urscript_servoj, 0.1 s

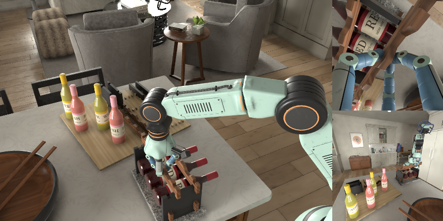R joints 43 29 77 1 73 -43, 410 -378 226, -4 0 -100, 100 0 -4, 5, tips 0 -15 145, 5 7 142, -5 7 142. Torso joints 320. Base. Camera 670 229 954, -33 -73 -60, -90 43 -2
servoj([0.7467, 0.5042, 1.3394, 0.0251, 1.2751, -0.7532])
rq_move(245)
set_thumb([0.000, -0.015, 0.145])
set_index([0.005, 0.007, 0.142])
set_middle([-0.005, 0.007, 0.142])
set_torso([0.320])
set_base([0.000, 0.000, 0.0000])

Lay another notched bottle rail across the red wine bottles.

servoj([0.7574, 0.5239, 1.3267, 0.0179, 1.2437, -0.7610])
rq_move(213)
set_thumb([0.000, 0.014, 0.127])
set_index([-0.020, -0.012, 0.118])
set_middle([0.019, -0.012, 0.118])
